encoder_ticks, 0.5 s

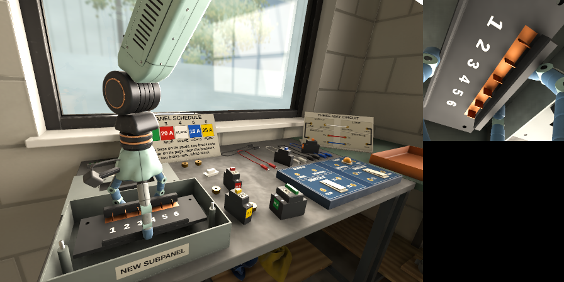R joints -30 34 102 -8 36 35, 421 255 51, 2 -1 -100, 100 3 2, 95, tips 0 -74 145, 35 31 147, -35 30 147. Torso joints 275. Base. Camera 32 279 330, 86 -41 -30, -42 -91 5
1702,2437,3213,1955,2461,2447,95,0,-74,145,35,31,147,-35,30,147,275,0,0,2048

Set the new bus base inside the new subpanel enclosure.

1705,2452,3214,1953,2445,2447,80,0,-35,146,21,0,140,-24,5,143,275,0,0,2048
